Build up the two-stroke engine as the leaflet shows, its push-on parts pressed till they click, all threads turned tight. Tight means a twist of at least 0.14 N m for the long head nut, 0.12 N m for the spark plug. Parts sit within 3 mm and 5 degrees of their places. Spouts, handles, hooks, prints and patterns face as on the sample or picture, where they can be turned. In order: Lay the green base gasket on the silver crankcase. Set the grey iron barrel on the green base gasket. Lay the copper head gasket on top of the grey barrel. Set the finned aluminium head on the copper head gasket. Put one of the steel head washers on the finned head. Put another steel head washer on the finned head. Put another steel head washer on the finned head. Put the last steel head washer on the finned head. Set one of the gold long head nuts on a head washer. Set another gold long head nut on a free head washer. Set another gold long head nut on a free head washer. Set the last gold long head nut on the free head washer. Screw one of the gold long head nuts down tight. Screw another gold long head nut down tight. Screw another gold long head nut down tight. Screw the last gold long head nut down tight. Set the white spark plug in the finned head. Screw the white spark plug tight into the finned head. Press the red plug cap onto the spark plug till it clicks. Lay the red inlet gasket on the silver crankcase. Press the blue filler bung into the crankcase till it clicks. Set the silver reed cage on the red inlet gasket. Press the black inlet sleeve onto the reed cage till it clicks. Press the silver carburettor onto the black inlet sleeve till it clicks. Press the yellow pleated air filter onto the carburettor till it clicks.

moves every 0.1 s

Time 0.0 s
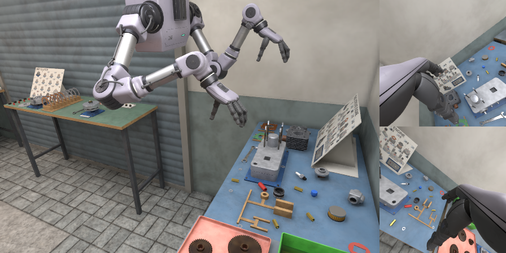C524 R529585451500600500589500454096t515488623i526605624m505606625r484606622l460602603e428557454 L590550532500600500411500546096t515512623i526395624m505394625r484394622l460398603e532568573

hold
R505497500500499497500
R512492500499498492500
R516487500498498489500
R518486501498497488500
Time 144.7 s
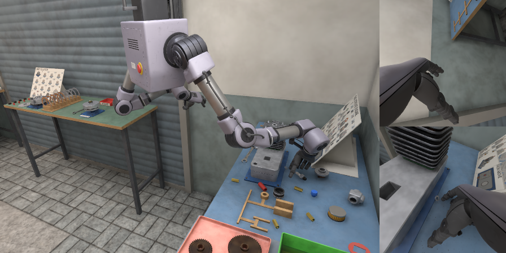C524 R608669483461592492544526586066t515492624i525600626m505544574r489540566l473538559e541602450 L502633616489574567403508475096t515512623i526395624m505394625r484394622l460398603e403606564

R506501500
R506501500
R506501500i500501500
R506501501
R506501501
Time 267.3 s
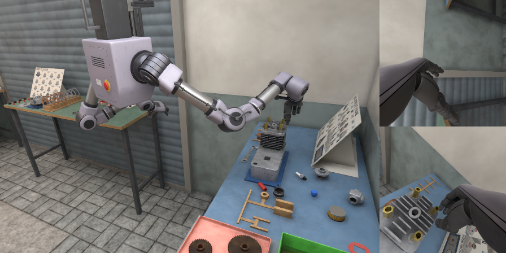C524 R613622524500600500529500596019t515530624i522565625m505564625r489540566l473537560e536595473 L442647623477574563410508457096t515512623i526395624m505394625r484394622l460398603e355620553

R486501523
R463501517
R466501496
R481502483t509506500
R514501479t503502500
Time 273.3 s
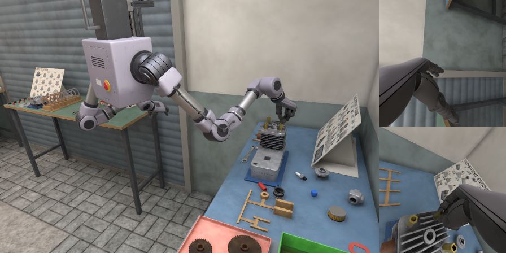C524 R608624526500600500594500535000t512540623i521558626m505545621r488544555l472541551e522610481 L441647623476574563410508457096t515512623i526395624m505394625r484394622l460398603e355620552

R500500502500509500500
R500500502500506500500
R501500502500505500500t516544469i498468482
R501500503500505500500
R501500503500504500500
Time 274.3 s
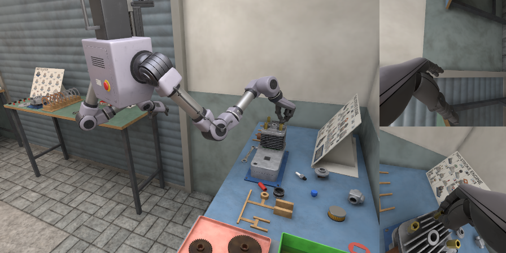C524 R608624526500600501598500520000t512540623i521559626m505545620r488544555l472541551e520611485 L441647623476574563410508457096t515512623i526395624m505394625r484394622l460398603e355620553

R501500501t517544469i498466481
hold
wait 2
R501500501500503500500
R501500501500505500500
R501500501500506501500
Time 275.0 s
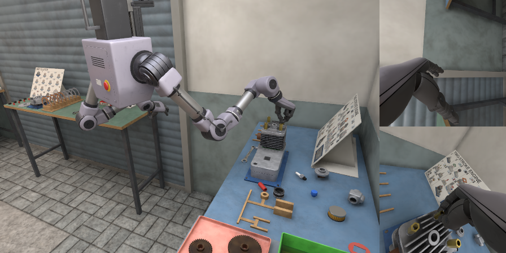C524 R608624526500600501599499516000t512540623i521559626m505545620r488544555l472541551e520611485 L441647623476574563410508457096t515512623i526395624m505394625r484394622l460398603e355620553

R501500501499505501500t518544469
R501500501499503500500
hold
R501500501500501500500
hold
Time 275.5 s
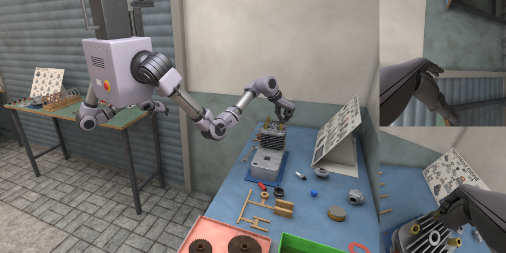C524 R608624526501600501599499512000t514540623i521559626m505543620r488544555l472541551e520611487 L441647623476574563410508457096t515512623i526395624m505394625r484394622l460398603e355620553

hold
R501499502t514536480i498473487m500492494
Rt505513495i499490497m500497498
Rt500499500i500501500m500501500
hold
Rt501499500m500501500
Ri500500499m500501500
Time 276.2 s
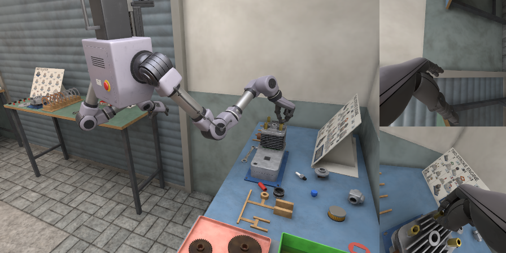C524 R608624526500600501599499511002t513536623i522561626m505545620r488544555l472541551e520611487 L441647623476574563410508457096t515512623i526395624m505394625r484394622l460398603e355620553

Rt501498500i500502500m500503500
Rt501495500i501505499m500511502r500499503l500499502
Rt501494500i501506499m500516504r500499505l500499504
Ri500502499m500518505r500499505l500499504
Rt501497501i500499500m500515504r500499505l500499505
Rm500507502r500499504l500499504
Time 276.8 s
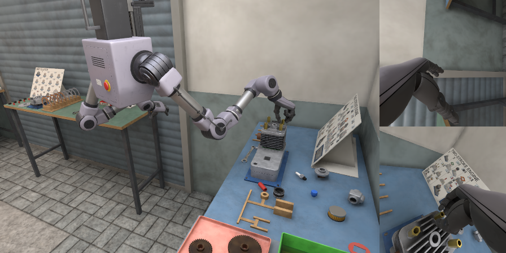C524 R608623526500600501599500512019t514530624i522566625m505562624r488542560l472540554e520611487 L441647623476574563410508457096t515512623i526395624m505394625r484394622l460398603e355620553

Rm500500501r500498504l500499503
Ri500499500m500497500r500498503l500499503
Rl500499502
R500494500500499500500
R499484500500498500500
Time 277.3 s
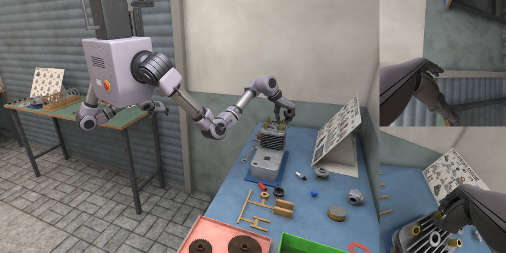C524 R608623526500600501599500512020t515529625i522564626m505564626r489540566l473538560e520611487 L441647623476574563410508457096t515512623i526395624m505394625r484394622l460398603e355620553

R498480501500495500500
R496483502500490500500
R494488503500485500500
R493491503500483500500
R493493503500482501500
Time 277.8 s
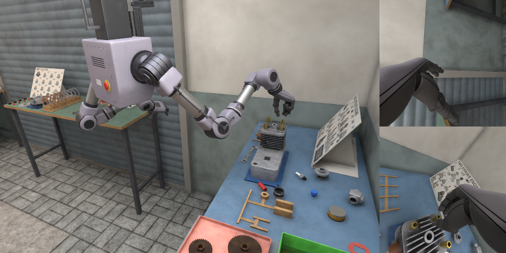C524 R605615528501600501595499532020t515529625i522564626m505564626r489540566l473538560e523609484 L441647623477574563410508457096t515512623i526395624m505394625r484394622l460398603e355620553

R494494504500482501500
R494495504500482500500
R493496503500482500500
R493497503500482500500
R493497504500482500500
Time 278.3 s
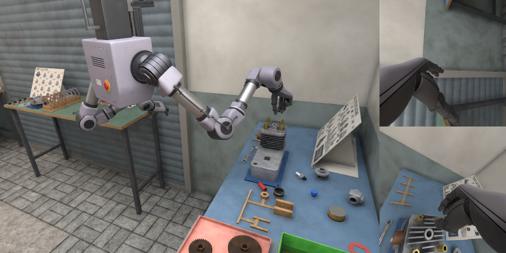C524 R602612529500600500578500563020t515529625i522564626m505564626r489540566l473538560e526607477 L441647623477574563410508457096t515512623i526395624m505394625r484394622l460398603e355620553

R493498504501483500500
R493499503501482501500
R493499503500482501500
R493498504500482500500
R493500504500482500500
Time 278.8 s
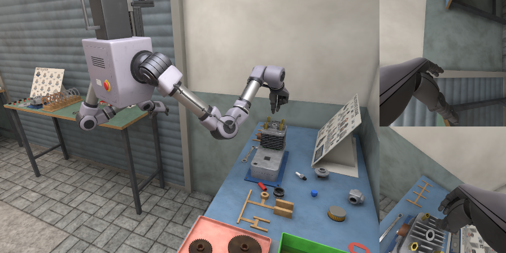C524 R598611532500600500553500585020t515529625i522564626m505564626r489540566l473538560e528604472 L442647623477574563410508457096t515512623i526395624m505394625r484394622l460398603e355620553

R494502503500483500500
R494503503500483500500
R494504504500484500500
R494506504500485501500
R495507503501487501500
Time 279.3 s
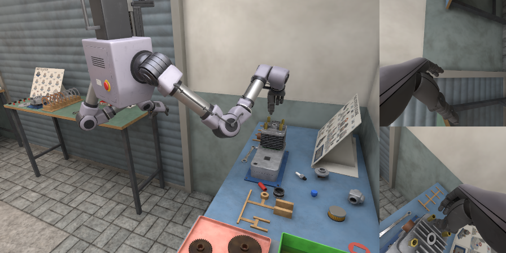C524 R595613533500600500526500596020t515529625i522564626m505564626r489540566l473538560e530602472 L442647623477574563410508457096t515512623i526395624m505394625r484394622l460398603e355620553

R496508502501490500500
R497511501500493500500
R498511501500496500500
hold
hold
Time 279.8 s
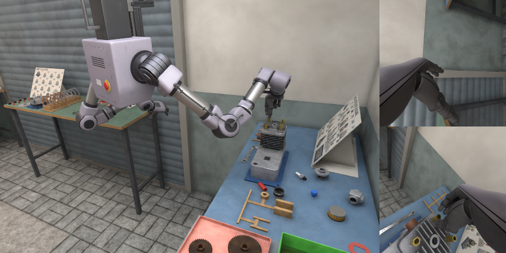C524 R593618534500600500512500599020t515529625i522564626m505564626r489540566l473538560e530603472 L441647623476574563410508457096t515512623i526395624m505394625r484394622l460398603e355620553

hold
R500505500
R500510500
R500511500
R499510500
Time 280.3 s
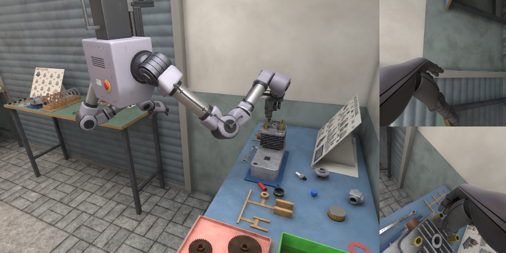C524 R593621534500600500513500599020t515529625i522564626m505564626r489540566l473538560e529604472 L441647623476574563410508457096t515512623i526395624m505394625r484394622l460398603e355620553

R493506501
R486502502
R486501496
R495500490
R519499488
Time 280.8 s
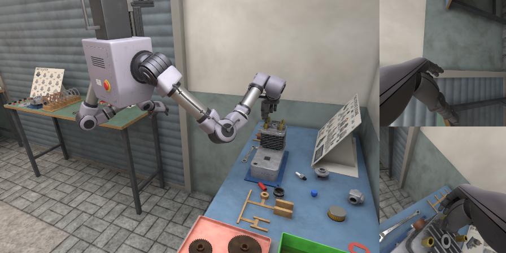C524 R588623532500600500513500599020t515529625i522564626m505565626r489540566l473538560e526606467 L441647623476574563410508457096t515512623i526395624m505394625r484394622l460398603e355620553

R538500493
R535499506m500494498
R514499519
R481501521
R460501511
